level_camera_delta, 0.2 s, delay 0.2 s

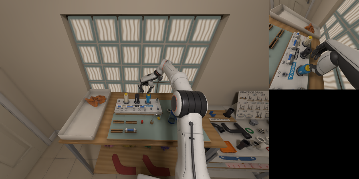R 102 521 698, 1 100 1, -93 1 37, 30, tips 21 43 175, 34 93 178, 9 93 178, -14 57 94, -30 56 85. Base. Camera 698, 0 58 81, 100 0 0

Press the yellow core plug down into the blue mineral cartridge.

R500522500500500502508t500492503r500500500l500500500 B500500500
